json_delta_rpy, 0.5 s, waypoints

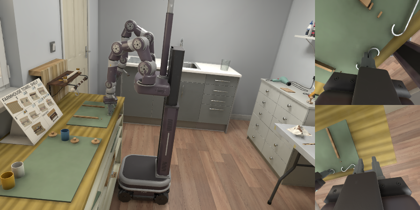R 344 -192 167, 34 0 -94, -12 -99 -4, 27. L 321 90 23, 0 0 -100, -90 -43 0, 1. Base. Camera 35 1681 739, -4 -93 -37, -99 1 10

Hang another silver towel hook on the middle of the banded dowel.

{"right": {"position": {"x": 19.1, "y": 129.5, "z": -19.6}, "rotation": {"roll": 26.7, "pitch": -19.6, "yaw": 4.0}}, "left": {"position": {"x": 22.7, "y": -1.7, "z": 55.9}, "rotation": {"roll": -6.8, "pitch": -2.2, "yaw": 11.1}, "grip": 0.00}, "base": {"forward": -0.1, "left": 0.0, "turn_left": 0.0}}
